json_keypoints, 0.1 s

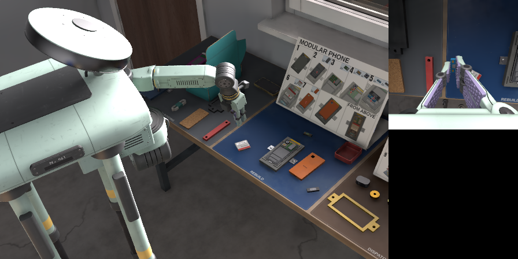R 643 217 77, 21 12 -97, 30 -95 -5, 10. Base. Camera -11 -1054 1315, 26 70 -66, 89 -45 -13
{"arm": {"points": [617.5, 202.9, 193.3, 638.2, 231.3, 77.6, 647.4, 202.5, 76.1]}, "base": [0.0, 0.0, 0.000]}

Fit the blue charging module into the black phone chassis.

{"arm": {"points": [607.8, 167.6, 201.7, 646.5, 199.1, 91.7, 648.7, 171.4, 88.1]}}
